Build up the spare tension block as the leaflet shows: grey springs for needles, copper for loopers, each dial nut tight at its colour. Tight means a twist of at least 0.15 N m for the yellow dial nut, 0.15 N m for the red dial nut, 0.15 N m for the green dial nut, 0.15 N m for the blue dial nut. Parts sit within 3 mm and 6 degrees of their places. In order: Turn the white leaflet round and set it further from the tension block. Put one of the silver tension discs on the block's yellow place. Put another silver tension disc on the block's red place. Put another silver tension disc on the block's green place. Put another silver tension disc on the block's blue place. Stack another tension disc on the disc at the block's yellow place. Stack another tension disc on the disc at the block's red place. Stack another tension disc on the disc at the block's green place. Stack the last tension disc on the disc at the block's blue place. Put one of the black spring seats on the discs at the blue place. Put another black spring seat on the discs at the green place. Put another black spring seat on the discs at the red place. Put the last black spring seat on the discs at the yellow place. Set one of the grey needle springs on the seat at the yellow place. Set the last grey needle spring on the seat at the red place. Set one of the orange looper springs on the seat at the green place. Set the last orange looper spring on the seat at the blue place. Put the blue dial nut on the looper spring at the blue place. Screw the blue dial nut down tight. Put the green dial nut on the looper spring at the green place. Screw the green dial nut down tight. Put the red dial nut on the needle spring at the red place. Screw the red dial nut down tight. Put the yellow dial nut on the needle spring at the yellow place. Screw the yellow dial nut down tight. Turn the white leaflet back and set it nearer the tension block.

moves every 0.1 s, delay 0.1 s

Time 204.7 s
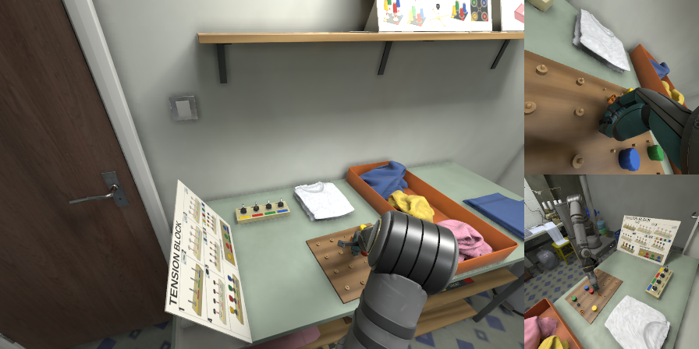C534 R584662375500600500538500593008t513530604i520551605m505550605e550561300

R500494501i499494499
R499486501
R499476501e476492498
R498468501500499499500
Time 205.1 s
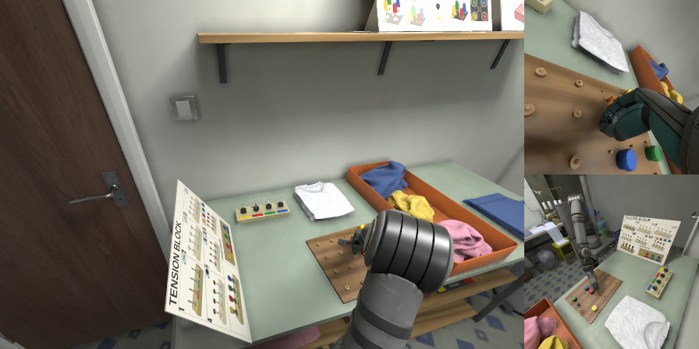C534 R584660375500600500537500593007t513530604i520550605m505550605e549560300

R493459505500497499500
R486453509500495500500
R472455517500494500500
R460461524499494500500
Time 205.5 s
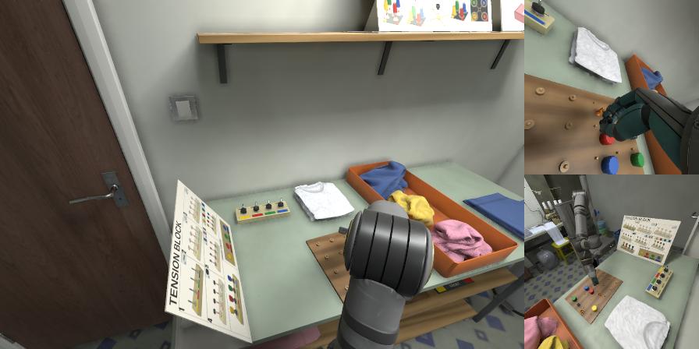C534 R581647377500600501534499594007t513530604i520550605m505549605e540557297

R449474531499493500500
R443484535499493500500
R440493537500493500500
R438497537500492500500
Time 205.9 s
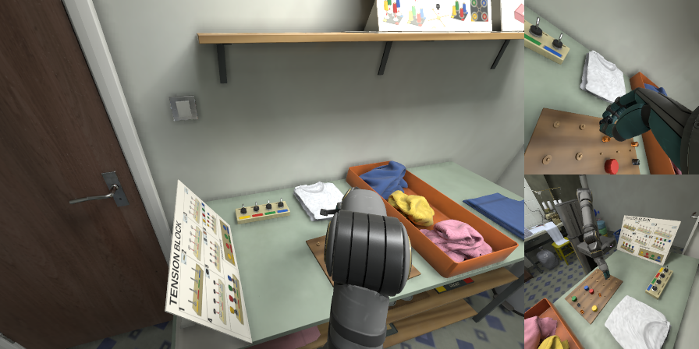C534 R565638387500600500527500596007t513530604i520550605m505549605e533556297

R437499535501492500500
R436500533501492500500t500508497
R435500531500493500500
R435500530500493501500
